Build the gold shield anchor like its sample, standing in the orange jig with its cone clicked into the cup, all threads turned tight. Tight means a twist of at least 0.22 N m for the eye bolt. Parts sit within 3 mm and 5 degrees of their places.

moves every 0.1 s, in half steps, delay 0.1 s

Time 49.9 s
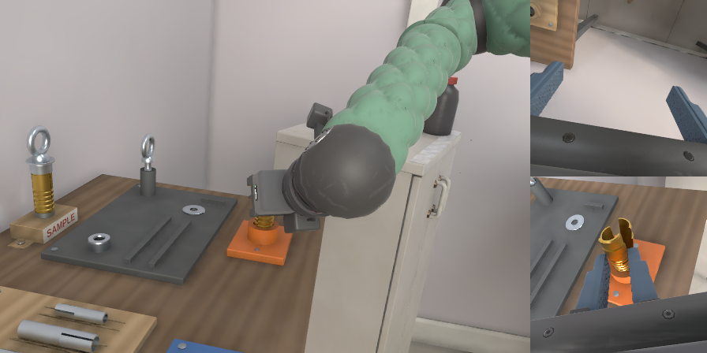C519 R506564396471553579594502533021e588493451 L417521246500600500485500401110e491480144

hold
R502502498498500500500
R502508498
R500508500498500498500
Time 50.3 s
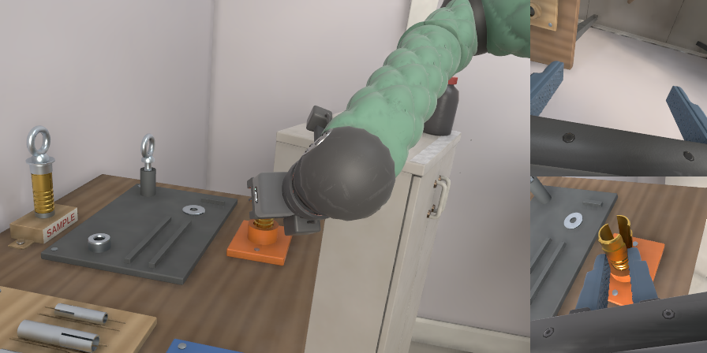C519 R506564396471554579594502533021e588494451 L417521246500600500485500401110e491480144

R500506500498500498510
R502502498498500500507
hold
hold
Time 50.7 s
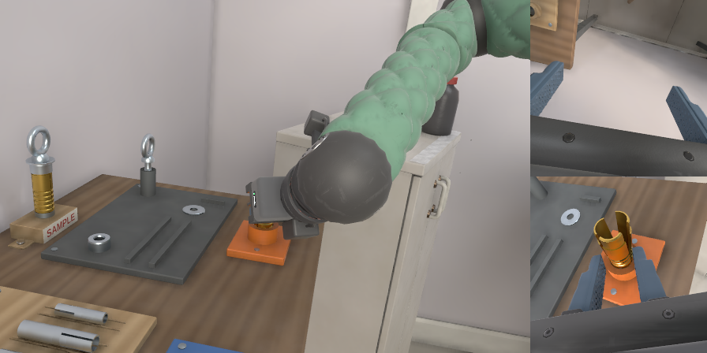C519 R506566396472555578594502533028e588494451 L417521246500600500485500401110e491480144

hold
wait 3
R503496497
hold
hold
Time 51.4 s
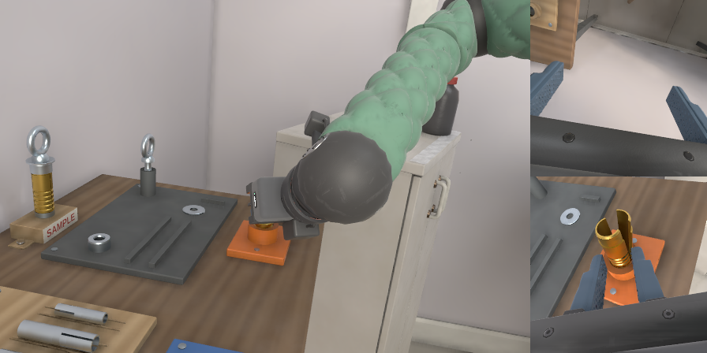C519 R506567396472556578594502533028e588494451 L417521246500600500485500401110e491480144

hold
R504492493
R507488487e479494492
R509478477
R512466472498498498472
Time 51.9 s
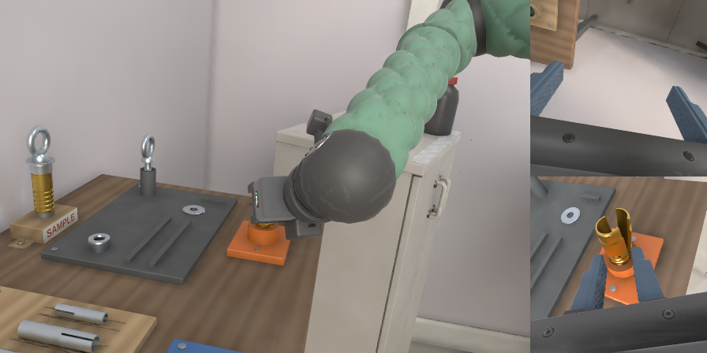C519 R506566394472556578594502533028e587494451 L417521246500600500485500401110e491480144

R511448486485492485500
R511436504471486471500
R512446521462480465500
R511468527457476462500
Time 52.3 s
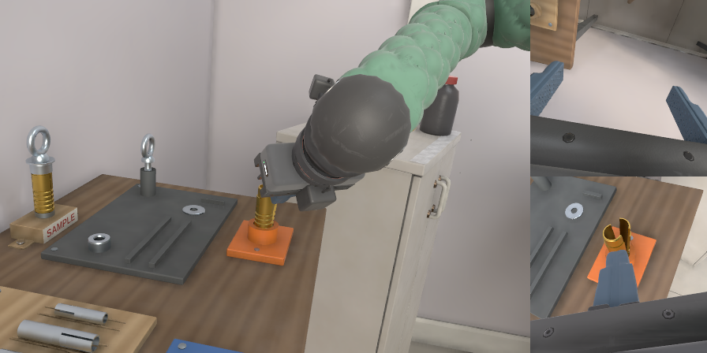C519 R508556392474567570592495539000e595489453 L417521247500600500485500401110e491480144

R506484532455474464500
R504494531454472466500
R504502531453470470500
R506506532454468474500
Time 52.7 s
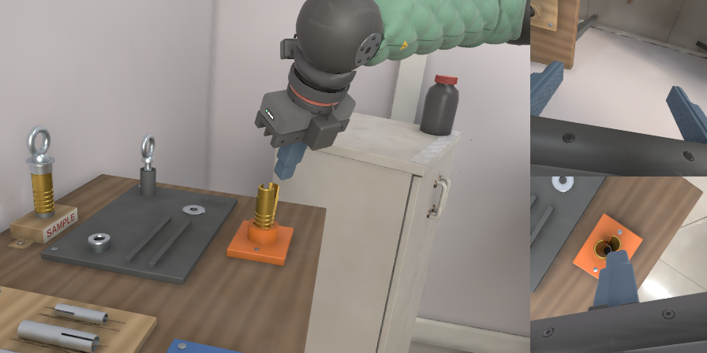C519 R510552399486591539580488559000e615488457 L417521246500600500485500401110e491480144

R506514528459472479500
R506520522464478484500
R503522513478484489500
R503520507489492496500e490498498
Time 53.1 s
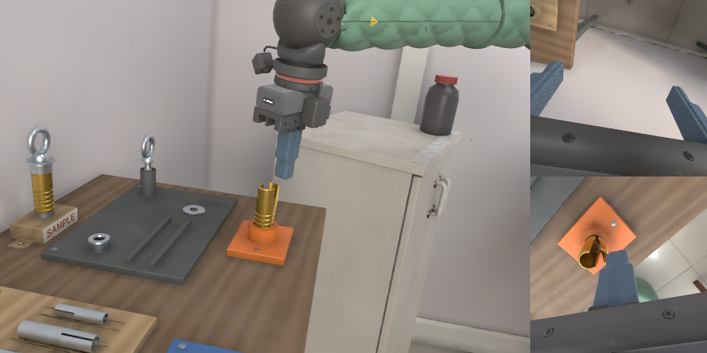C519 R510555405496600509565496576000e625490458 L417521246500600500485500401110e491480144

R502512500
R502500498500500500500
hold
hold
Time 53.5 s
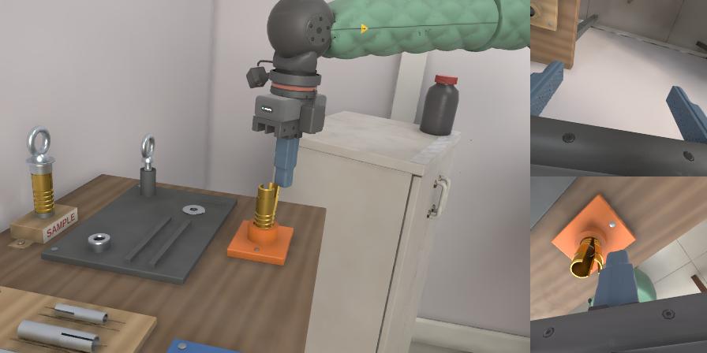C519 R511559406499600500561500579000e626490458 L417521246500600500485500401110e491480144

R499500496
R498504491
R496502489500498500500
R494498489
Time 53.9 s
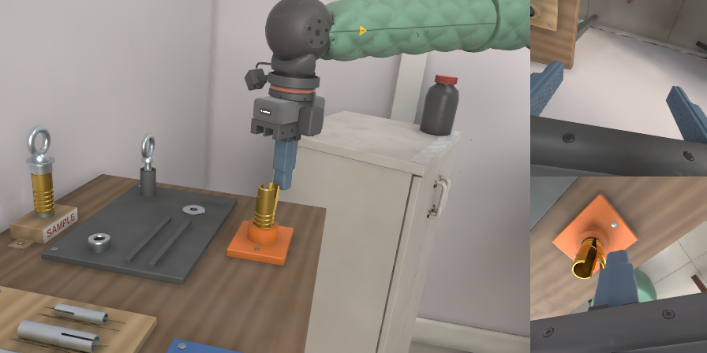C519 R510560405500600500561500579000e625490458 L417521247500600500485500401110e491480144

R494496491500500500500
R496496491
R498496491
R498496491
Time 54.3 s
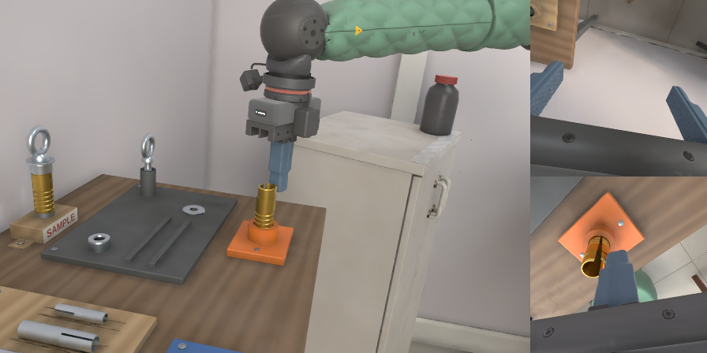C519 R509560404500600500561500580000e623490458 L417521246500600500485500401110e491480144

R501496496
R502496500
R505496503
R507496504
